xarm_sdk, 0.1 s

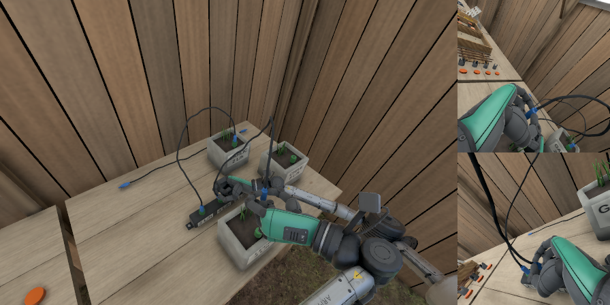R 719 -56 99, 1 96 -27, 100 -1 1, 0, tips 17 40 105, 19 57 108, 6 45 62, -10 43 56, -22 42 51. L 541 -49 354, 87 -40 -31, -41 -91 1, 2, tips 17 -34 106, 18 -58 107, 7 -46 62, -10 -43 55, -22 -42 50. Base. Camera 393 186 722, 54 -47 -70, -62 -78 5
right.set_servo_cartesian([718.7, -55.6, 98.8, 178.5, -74.3, 91.1])
right.set_gripper_position(0)
right.move_thumb(17.2, 39.9, 105.4)
right.move_index(18.5, 56.8, 107.8)
right.move_middle(6.4, 44.9, 62.3)
right.move_ring(-10.2, 43.1, 55.7)
right.move_little(-22.1, 42.1, 50.6)
left.set_servo_cartesian([541.1, -48.9, 353.7, 178.9, -72.1, -23.4])
left.set_gripper_position(20)
left.move_thumb(17.2, -34.5, 105.7)
left.move_index(18.5, -57.7, 106.7)
left.move_middle(6.5, -45.7, 62.3)
left.move_ring(-10.3, -43.0, 55.4)
left.move_little(-22.0, -41.8, 50.3)
base.move(0.0, 0.0, 0.0)

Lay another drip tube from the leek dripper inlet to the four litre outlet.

right.set_servo_cartesian([720.2, -58.1, 96.2, 178.5, -74.3, 91.1])
right.move_thumb(19.2, 49.1, 100.4)
right.move_index(20.4, 46.8, 101.8)
right.move_middle(6.4, 44.8, 62.8)
right.move_ring(-10.6, 42.6, 55.6)
right.move_little(-21.7, 42.1, 50.5)
left.set_servo_cartesian([540.8, -48.7, 354.0, 178.9, -72.1, -23.4])
left.set_gripper_position(1)
left.move_thumb(18.9, -42.7, 102.1)
left.move_index(20.1, -48.9, 101.6)
left.move_middle(6.5, -45.7, 62.4)
left.move_ring(-10.5, -43.1, 55.3)
left.move_little(-21.5, -41.8, 50.3)
base.move(-0.1, 0.0, 0.0)
